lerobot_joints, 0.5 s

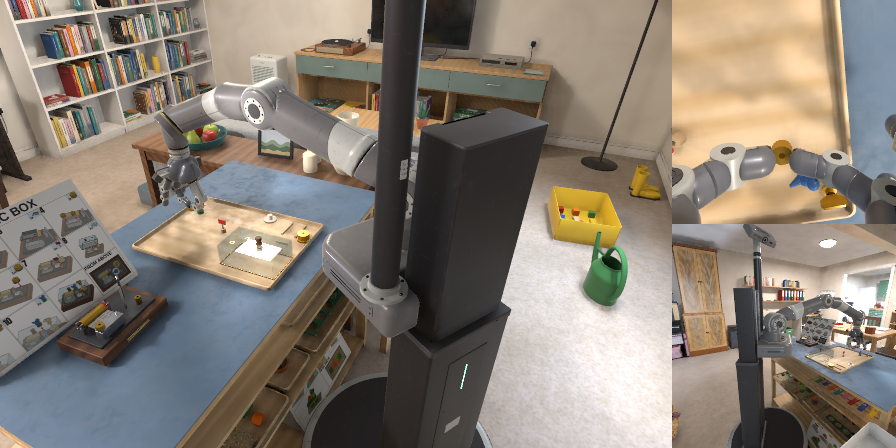R joints -27 65 -4 48 -19 79 -19, 733 316 862, 0 0 -100, 94 35 0, 10, tips 0 -19 158, 30 97 175, 0 14 161, -30 102 174. Torso joints 747. Base. Camera -539 561 1566, 72 -45 -54, -53 -85 0
{"j1.pos": -26.8, "j2.pos": 65.3, "j3.pos": -3.9, "j4.pos": 48.0, "j5.pos": -18.7, "j6.pos": 79.2, "j7.pos": -19.0, "grip.pos": 7, "thumb_x.pos": 0.0, "thumb_y.pos": -19.3, "thumb_z.pos": 158.4, "index_x.pos": 30.3, "index_y.pos": 97.1, "index_z.pos": 175.1, "middle_x.pos": 0.0, "middle_y.pos": 14.4, "middle_z.pos": 160.6, "ring_x.pos": -30.3, "ring_y.pos": 102.0, "ring_z.pos": 174.1, "t1.pos": 746.7, "forward.pos": 0.0, "left.pos": 0.0, "turn_left.pos": 0.0}

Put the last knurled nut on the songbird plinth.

{"j1.pos": -30.1, "j2.pos": 49.6, "j3.pos": 0.1, "j4.pos": 75.5, "j5.pos": -14.2, "j6.pos": 52.7, "j7.pos": -16.2, "grip.pos": 0, "thumb_x.pos": 0.0, "thumb_y.pos": -13.7, "thumb_z.pos": 155.4, "index_x.pos": 30.3, "index_y.pos": 94.9, "index_z.pos": 175.9, "middle_x.pos": 0.0, "middle_y.pos": 5.9, "middle_z.pos": 156.2, "ring_x.pos": -30.3, "ring_y.pos": 108.3, "ring_z.pos": 170.4, "t1.pos": 746.7, "forward.pos": 0.0, "left.pos": 0.0, "turn_left.pos": 0.0}
